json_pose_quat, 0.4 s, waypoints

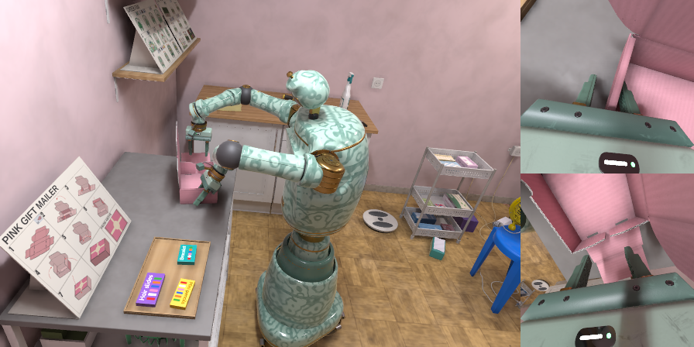R 526 -244 106, 0 0 -100, 100 -6 0, 60. L 516 15 28, 57 23 -79, 23 -97 -12, 38. Base. Camera 420 1192 877, -11 -85 -51, -99 7 10
{"right": {"position": [0.526, -0.244, 0.106], "rotation": [0.001, 0.729, 0.685, 0.002], "gripper": 0.060}, "left": {"position": [0.516, 0.015, 0.028], "rotation": [0.092, -0.941, -0.093, -0.311], "gripper": 0.038}, "base": [0.000, 0.000, 0.000]}

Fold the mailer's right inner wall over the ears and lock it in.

{"right": {"position": [0.534, -0.289, 0.111], "rotation": [0.001, 0.827, 0.563, -0.001], "gripper": 0.022}, "left": {"position": [0.518, 0.020, 0.017], "rotation": [0.100, -0.938, -0.093, -0.319]}}
